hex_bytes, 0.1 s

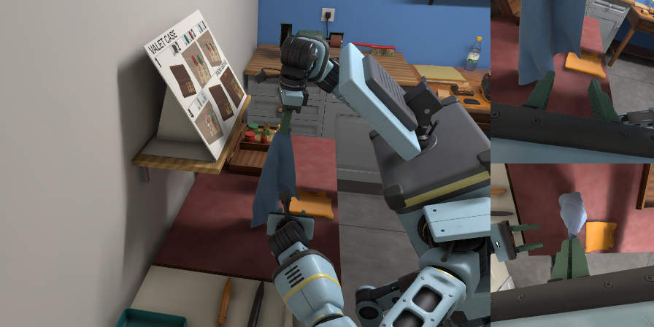R 113 478 970, -10 99 2, -2 -2 100, 2. L 137 676 851, 15 35 92, 99 0 -16, 50. Base. Camera 818, 1 52 85, 100 -2 0

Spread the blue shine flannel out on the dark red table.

800800800800800800FF68008008008008008008AB800800800
